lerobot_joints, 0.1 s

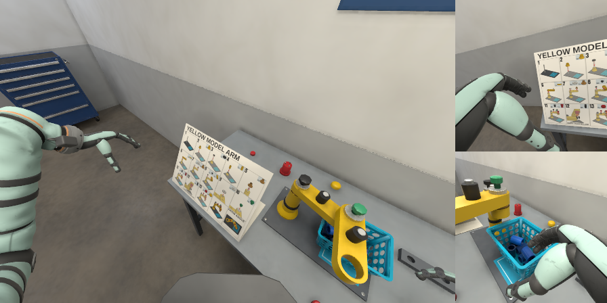R joints -50 28 55 124 134 -91 17, 137 -440 182, 11 64 -76, 98 -17 -1, 63, tips 13 2 105, 19 77 105, 5 77 105. L joints 23 49 20 122 114 -121 75, 418 308 310, -3 -42 -91, -100 9 0, 81, tips 13 10 103, 18 -89 104, 3 -90 105. Torso joints 299. Base. Head 2 40. Camera 111 2 633, 72 2 -70, 3 -100 0
{"right_j1.pos": -49.6, "right_j2.pos": 27.8, "right_j3.pos": 55.2, "right_j4.pos": 123.8, "right_j5.pos": 134.1, "right_j6.pos": -90.5, "right_j7.pos": 17.5, "right_grip.pos": 78, "right_thumb_x.pos": 12.6, "right_thumb_y.pos": 1.8, "right_thumb_z.pos": 104.7, "right_index_x.pos": 19.5, "right_index_y.pos": 76.9, "right_index_z.pos": 104.9, "right_middle_x.pos": 5.1, "right_middle_y.pos": 76.9, "right_middle_z.pos": 105.4, "left_j1.pos": 22.9, "left_j2.pos": 48.8, "left_j3.pos": 20.0, "left_j4.pos": 122.2, "left_j5.pos": 113.8, "left_j6.pos": -121.1, "left_j7.pos": 74.7, "left_grip.pos": 100, "left_thumb_x.pos": 12.7, "left_thumb_y.pos": 10.4, "left_thumb_z.pos": 103.3, "left_index_x.pos": 17.8, "left_index_y.pos": -89.0, "left_index_z.pos": 104.3, "left_middle_x.pos": 3.4, "left_middle_y.pos": -89.5, "left_middle_z.pos": 105.2, "t1.pos": 299.4, "forward.pos": 0.0, "left.pos": 0.0, "turn_left.pos": 0.0, "pan.pos": 1.6, "tilt.pos": 40.1}

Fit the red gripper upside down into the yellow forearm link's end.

{"right_j1.pos": -44.2, "right_j2.pos": 36.2, "right_j3.pos": 52.4, "right_j4.pos": 127.5, "right_j5.pos": 127.3, "right_j6.pos": -87.7, "right_j7.pos": 23.4, "right_grip.pos": 78, "right_thumb_x.pos": 12.8, "right_thumb_y.pos": 2.2, "right_thumb_z.pos": 104.7, "right_index_x.pos": 19.6, "right_index_y.pos": 77.1, "right_index_z.pos": 105.2, "right_middle_x.pos": 5.1, "right_middle_y.pos": 77.1, "right_middle_z.pos": 105.4, "left_j1.pos": 22.8, "left_j2.pos": 48.6, "left_j3.pos": 19.9, "left_j4.pos": 122.1, "left_j5.pos": 113.7, "left_j6.pos": -121.1, "left_j7.pos": 74.6, "left_grip.pos": 100, "left_thumb_x.pos": 12.7, "left_thumb_y.pos": 10.3, "left_thumb_z.pos": 103.3, "left_index_x.pos": 17.8, "left_index_y.pos": -89.0, "left_index_z.pos": 104.3, "left_middle_x.pos": 3.4, "left_middle_y.pos": -89.5, "left_middle_z.pos": 105.2, "t1.pos": 300.1, "forward.pos": 0.0, "left.pos": 0.0, "turn_left.pos": 0.0, "pan.pos": 1.6, "tilt.pos": 40.1}
